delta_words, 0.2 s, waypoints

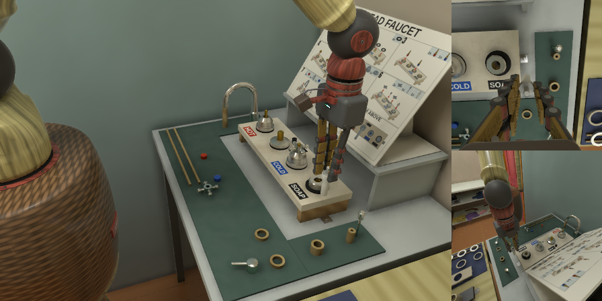R 213 444 603, 1 100 -1, 33 -1 -94, 21. Camera 599, 0 55 84, 100 1 0

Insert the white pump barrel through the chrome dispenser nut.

R right 2 up 9 away 44 tipaway 0 close 5
